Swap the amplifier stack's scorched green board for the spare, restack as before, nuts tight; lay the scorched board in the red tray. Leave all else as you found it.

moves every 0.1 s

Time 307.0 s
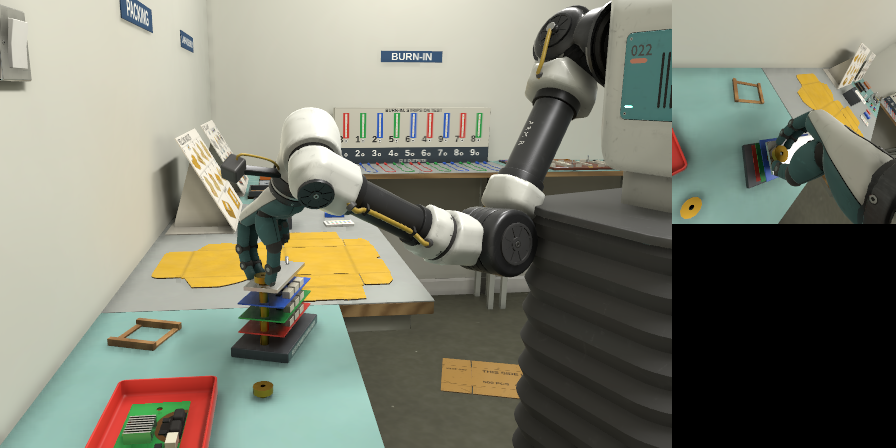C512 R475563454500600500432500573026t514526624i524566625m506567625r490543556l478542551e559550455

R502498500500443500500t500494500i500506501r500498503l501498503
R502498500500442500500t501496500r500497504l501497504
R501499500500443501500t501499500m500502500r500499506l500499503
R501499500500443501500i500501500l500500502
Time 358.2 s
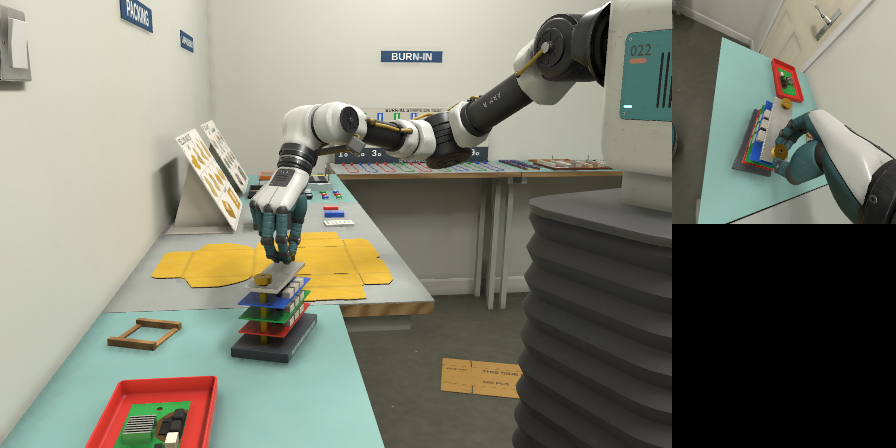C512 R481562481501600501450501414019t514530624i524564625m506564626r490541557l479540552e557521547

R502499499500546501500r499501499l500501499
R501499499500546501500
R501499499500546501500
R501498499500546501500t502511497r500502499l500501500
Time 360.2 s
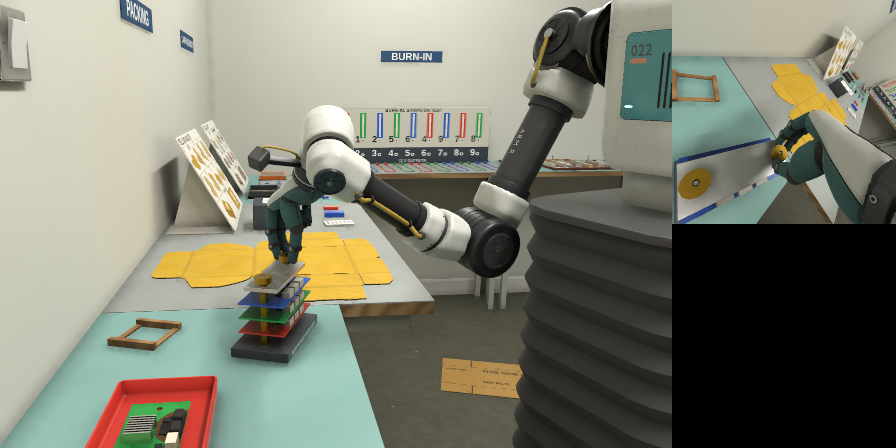C512 R482562481500600501446500584019t515529624i524563625m506563625r490543556l478542551e560557478

R501498500
Rt502512497i499494498
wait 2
R501498500500498500500t501507498i499497499m500497499
R501498500500494500500t500501500i499500500m500499500
R501498500500477500500t500498500i500502500m500502500
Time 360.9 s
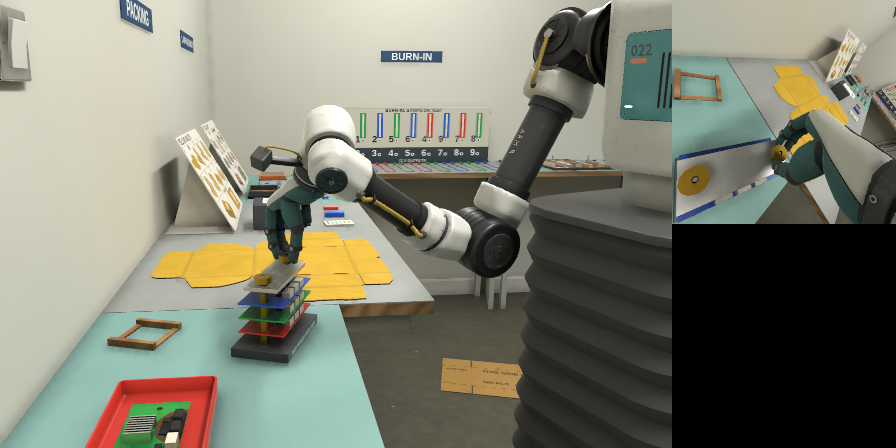C512 R482562481501600501441500581020t515528624i524564625m505563625r490543556l478542551e561557479

R501499500500458500500t500497500i500504500m500504500
R502499500500446500500t500494500i500508500m500508500r500499502l500499501
R502498501500443501500t499494500r500498504l501498503
R502497500499447501500t500496500m501504500r500498507l501498506
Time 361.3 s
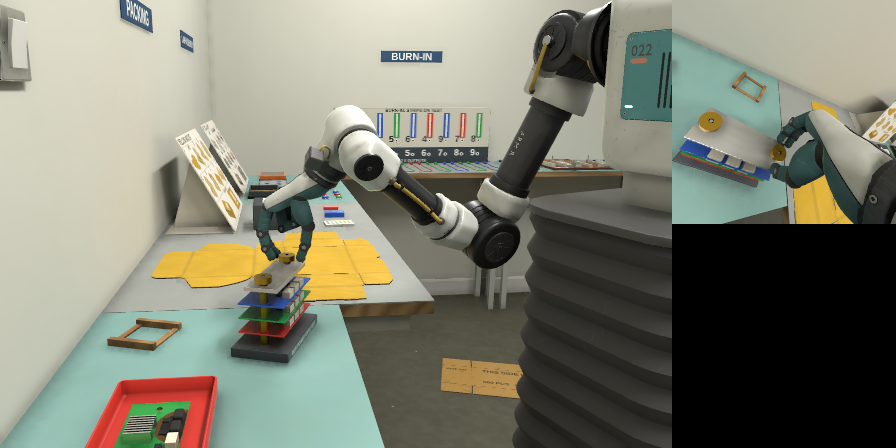C512 R481562482500600501403499526034t515522624i524571625m506571625r490542559l478540553e566558498

R501498499499449500500t500499500m501502500r500500504l500499504
R501498498499452499500r500500504
R502498497499453499500l500500502
R502498497499454499500r500500502
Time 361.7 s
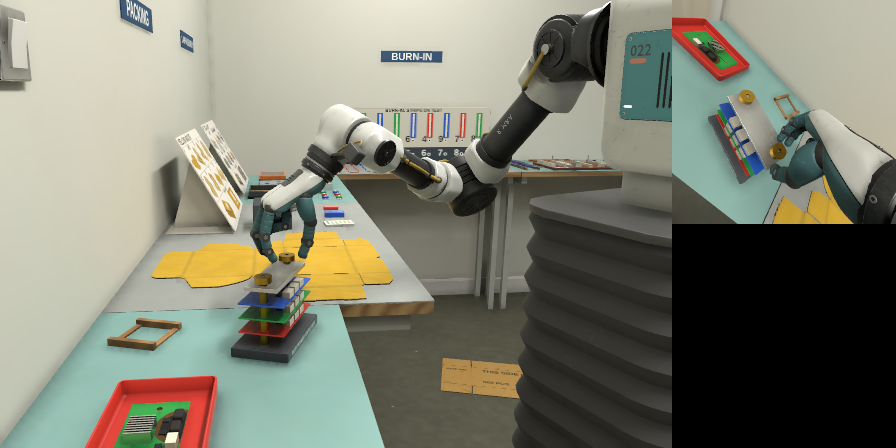C512 R482562482500600501407501463036t515521624i524572625m506572625r490541564l478540557e565542533

R502498498499454500500r500500502
R500498498499455500500l501500501
R499499499499455500500r500499501
R499499499499456499500l500500501
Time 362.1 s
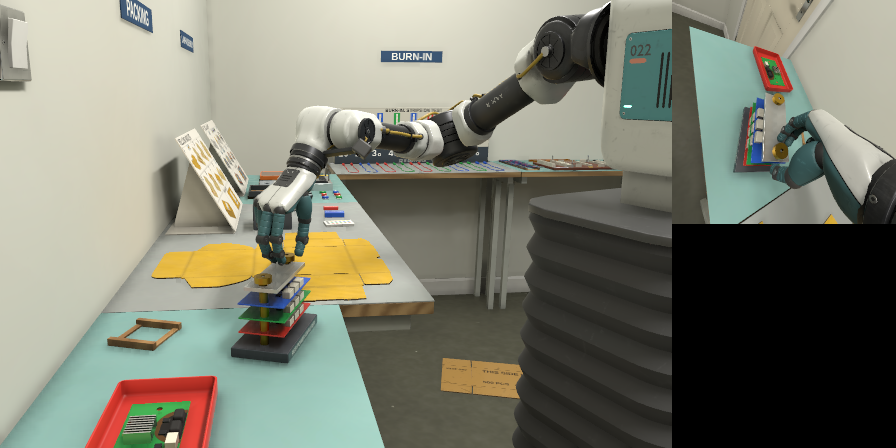C512 R482563482500600501444501417036t515521624i524572625m506572625r490541566l479540558e559521549

R499498499499456499500r500499501
R499498499499453499500l500499501
R500498498499449500500
R500498498500445500500
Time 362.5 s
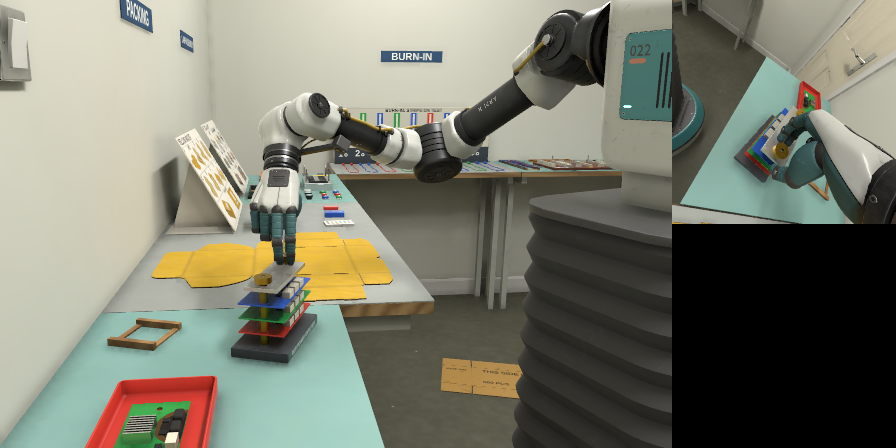C512 R482562482500600500505500400036t515521624i524572625m506572625r490540566l478539560e551527538

R501498498500446500500
R501498498500461500500
hold
R501498500501496500500
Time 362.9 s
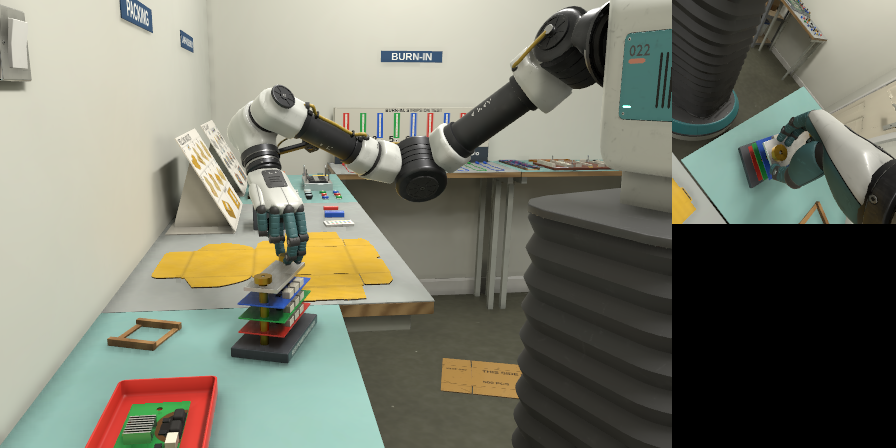C512 R481562481500600500546500411036t515521624i524572625m506572625r490540566l478539560e541533522

hold
hold
hold
Rt500511500i500490500m500489500
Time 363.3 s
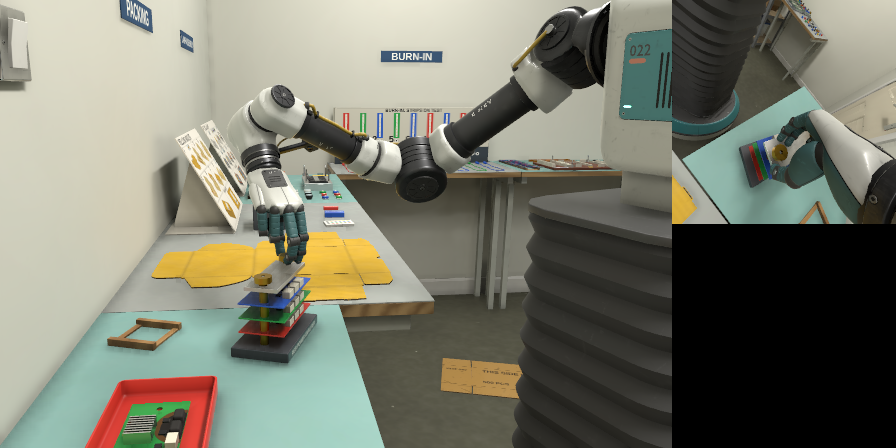C512 R481562481500600500547500412035t515522624i524572625m506572625r490540566l478539560e541533521

Rt500504500i500499500m500498500r500500499
Rt500502500i500497500m500497500r500500499
Rt500504500i500495500m500499500r499500500
Rt500504500i500495500m500499500r500500501
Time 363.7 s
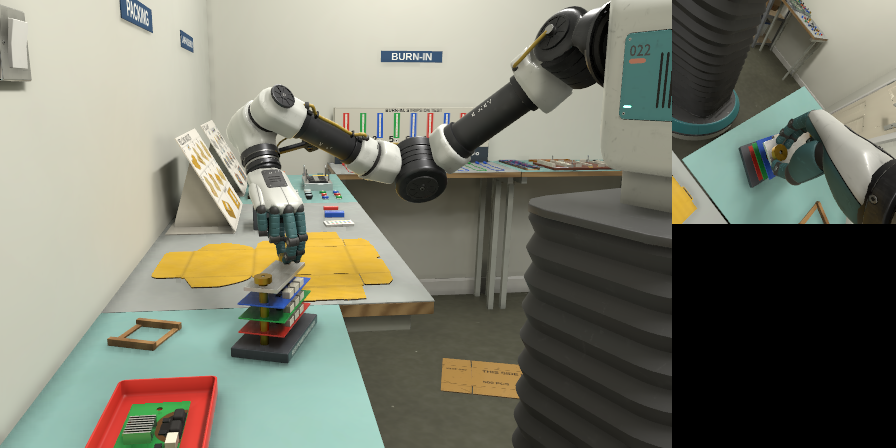C512 R481562481500600500547500412022t515528625i524565626m507567626r490540566l478539560e541533521

Rt500505500i500494500
Rt500502499i499497499m500498499
Rt501507498i499495499m500495499r500500498l501500499
Rt501512496i498493498m500493498r500500497l501500497
Rt501514496i498492498r500500497
R501499500500510500500t501509497i499494498m499496498r500500497l501500497
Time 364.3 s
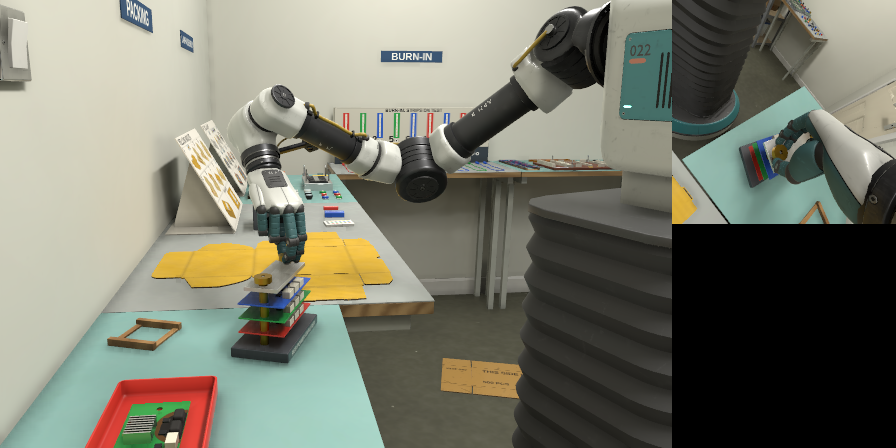C512 R481562481500600500547500411019t515531624i524564626m507565625r490540564l479539557e541533521

R501499500500530500500t501509498r500500497
R502499501501547500500r500500497l501501498
R502498501501553501500t501510498i499493498m500496499r500500497l500500498
R501499500500553501500t502511497i498492498m500494499l500500498
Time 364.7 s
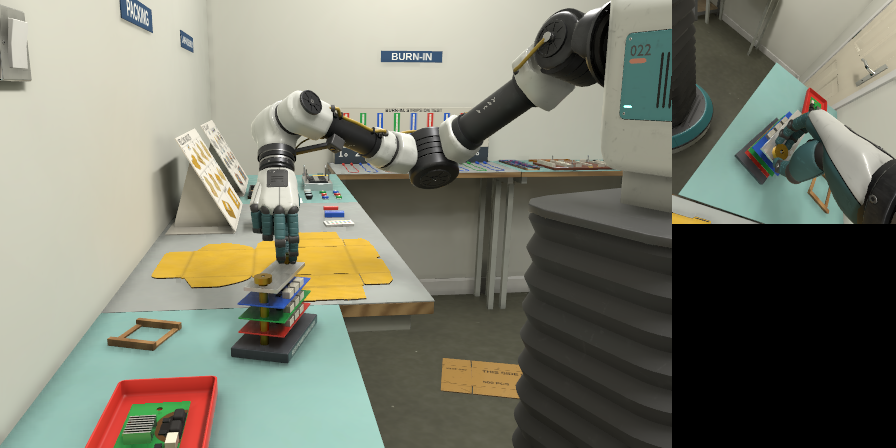C512 R482562481501600502498502400018t514532624i525565626m506566625r490540560l479539554e550528537

R501499500500549501500t502511497i498491498m500493498r500501497l500500498
R501499499499546501500i498491497l500501498
R501499499500545501500i498490497
R501499499500545501500r499501499l500501499
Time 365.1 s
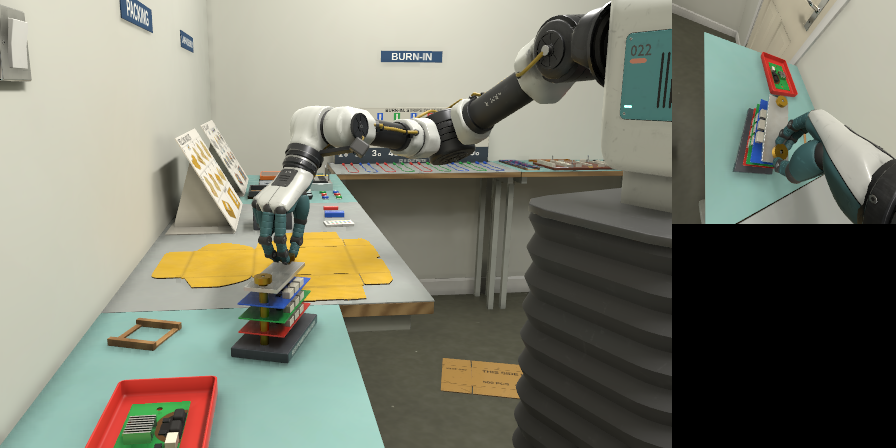C512 R482562481500600501440501420018t515532624i524565626m506565625r490541558l479540552e559520549

R500499499500546501500
R500499499500546501500t501509497i498492498m500495498r500501499l500501499
R500499499500546500500t501507498i498493498m500496499r500501499l500501499
R499499500501547500500
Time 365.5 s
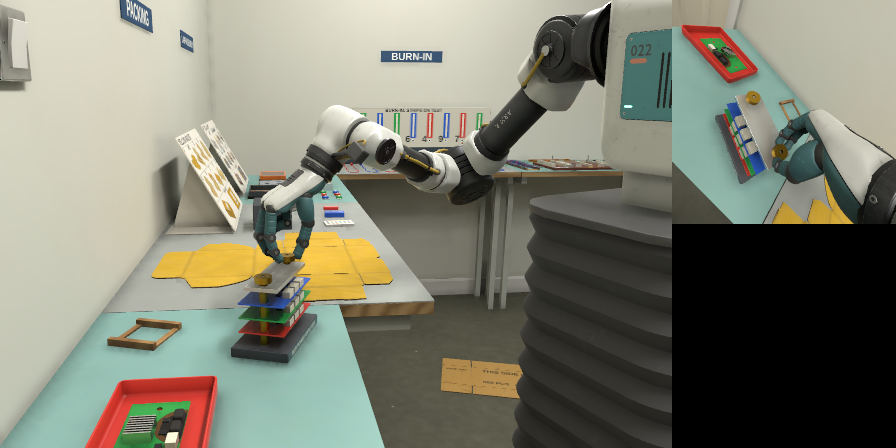C512 R482562481500600500405500469019t515531624i524565626m506565625r490542557l478541551e566541534

R499499500501547500500r500501499
R500499500502549500500t500511497i499492498
R501499500502552500500t500513496m501496498
R501499500502555500500t500514496i499492498
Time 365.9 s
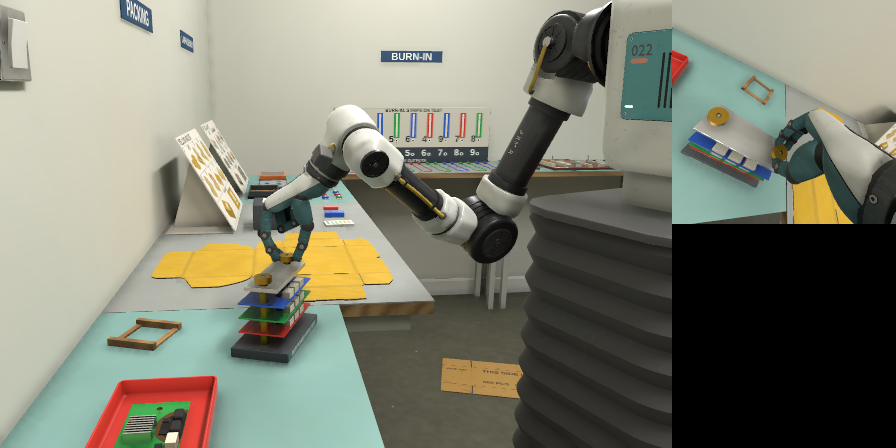C512 R482562481500600499406500534018t515530624i524564625m506564625r490543556l478541551e567558498

R501499500501556500500m500496498
R501498500501550500500
R501498500501532500500t502513496
R501498501502512500500t502509498i498493498m500496499
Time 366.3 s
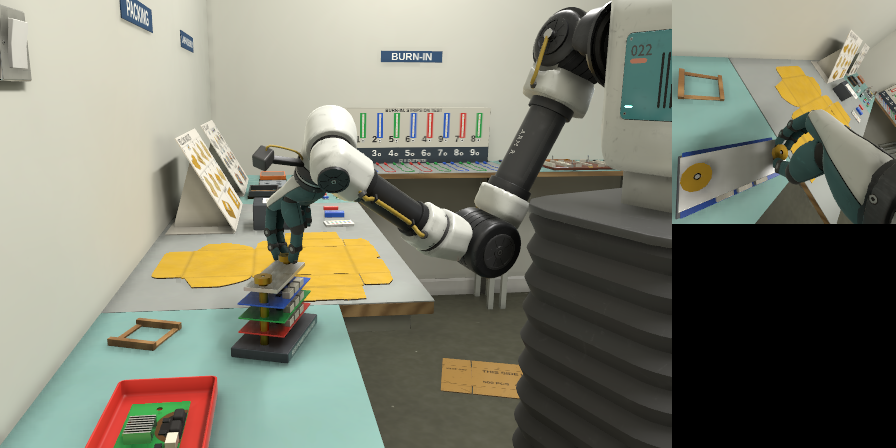C512 R482563480500600500444500583018t514531624i525563626m506565625r490543556l478541551e561557479

R501498501501502500500t502508498i498494498m500497499
Rt502509498
hold
R501498500500498500500t501504499i500497499m500499499
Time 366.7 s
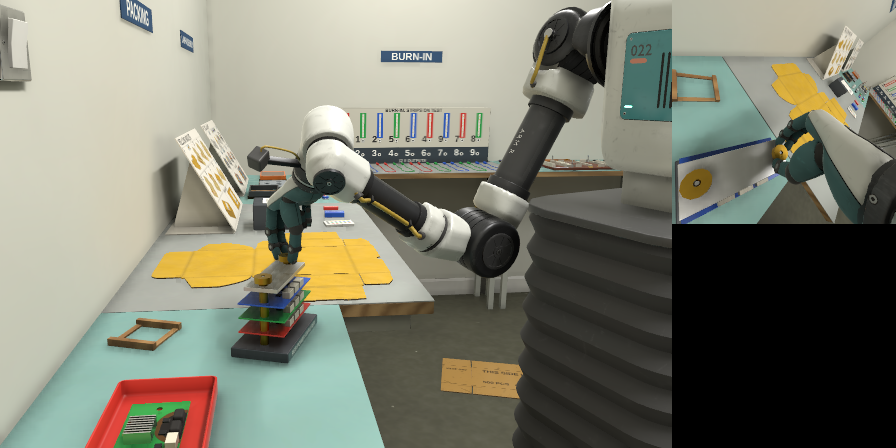C512 R481563481500600500446500584019t515530624i524563625m506564625r490543556l478541551e560556478

R501498500500496500500t500499500i500501500m500501500
R502499501500482500500t500497500i500503500m500503500
R501499501500463500500t500496500i500505500m500505500
R502499501500449500500t500493500i500508500m500507500r500498502l500499501
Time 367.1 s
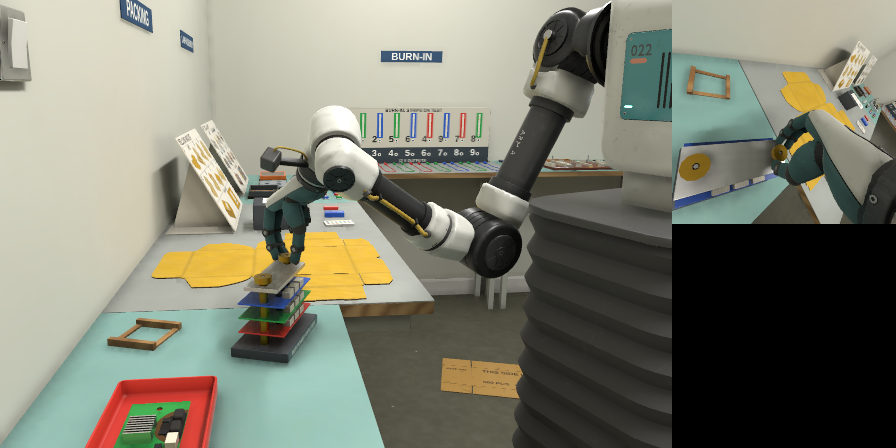C512 R482563481501600501428500570025t515527624i524567625m506567625r490543556l478541551e563558483

R501497500500444501500i500506500m500504500r500498506l501498505
R501497500500446501500r500500505l500499504
R501497499499449500500t500499500i499500500r500500503l501499506
R501498498499451500500r500500502
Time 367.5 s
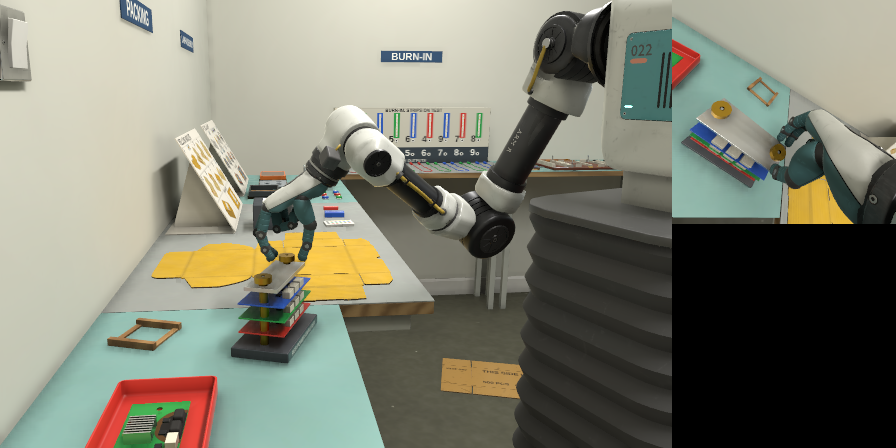C512 R481563482500600502400500506036t515521624i524572625m506571625r490541561l478540556e567555512

R502498497499453499500r500500502l501499504
R502498497499454499500r500500502l500500502
R501498498499455499500r500500502
R500498498499455500500r500500502
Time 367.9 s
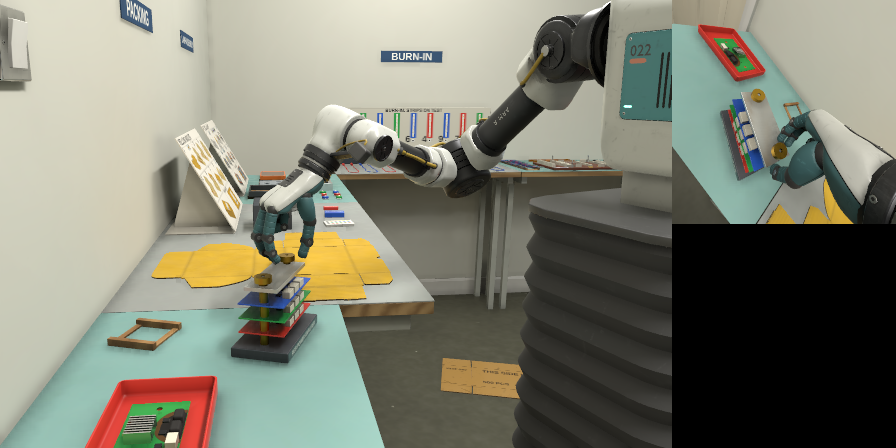C512 R482563481500600502415501447035t515521624i523572625m506571625r490541564l479539559e563532543

R500498499498455500500
R499498499499455500500r500499501
R498498499499457499500r500499501
R499498498499454499500m500501500
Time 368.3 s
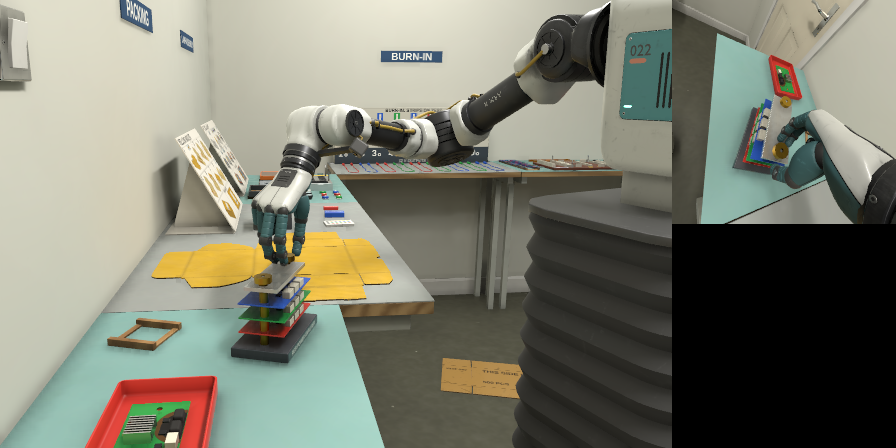C512 R482563482500600502459502409035t515521624i523572625m506571625r490540566l479539560e556521547

R500498498499449499500
R500498498499446500500
R500498498500445500500
R501498498500456500500
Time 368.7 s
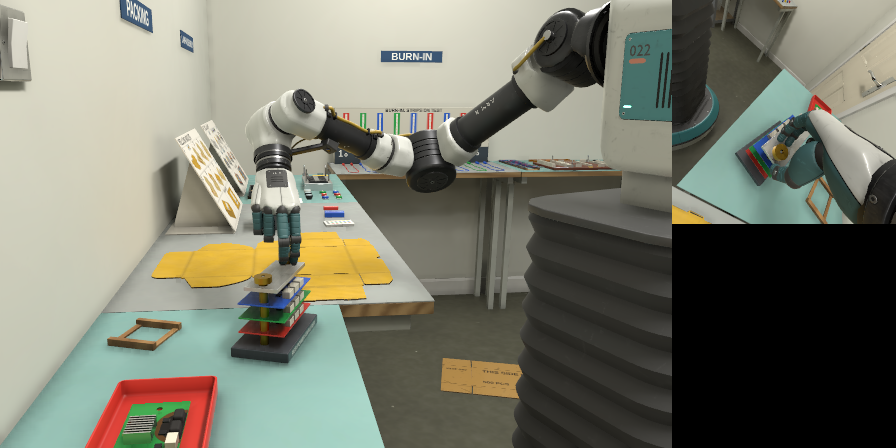C512 R481563481500600500526500404036t515521624i523572625m506572625r490540566l479539560e545531528

R501498499500475500500
hold
hold
hold
